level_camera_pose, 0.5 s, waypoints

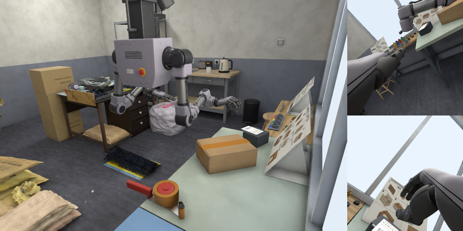R 413 459 1320, 68 57 -47, 47 -82 -33, 28, tips 15 25 124, 22 68 125, 5 69 125, -13 69 122, -33 70 109. L -99 513 1621, 27 96 -5, -94 28 18, 29, tips 55 -104 75, 30 -143 97, 5 -154 102, -20 -141 102, -45 -123 84. Base. Camera 646, -1 35 94, 100 3 0
R603615580568557453547418467028t500500500i500500500m500500500r500500500l500500500 L475628655527596495406528518029t500500500i500500500m500500500r500500500l500500500 B500500500

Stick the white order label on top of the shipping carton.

R603636579567558453547418467028m500499500l500501500 Lm500501501r500497496
